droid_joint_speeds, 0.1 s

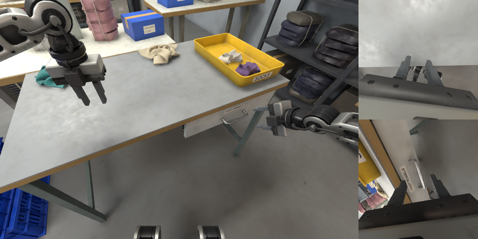R joints 55 69 -83 98 -119 21 -70, 523 -312 709, 65 30 -69, -66 -23 -72, 58. L joints 83 51 -76 100 -93 100 -121, 456 244 862, 0 0 -100, 19 -98 0, 36. Torso joints 289. Base. Head 0 49. Camera 118 0 1160, 66 0 -75, 0 -100 0

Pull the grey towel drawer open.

[-0.85, -0.36, 0.63, -0.25, -1.28, -0.41, 0.68, 0.48, 0.00, 0.00, 0.00, 0.00, 0.00, 0.00, 0.00, 0.67, 0.000, 0.000, 0.000, 0.00, 0.00, 0.00]
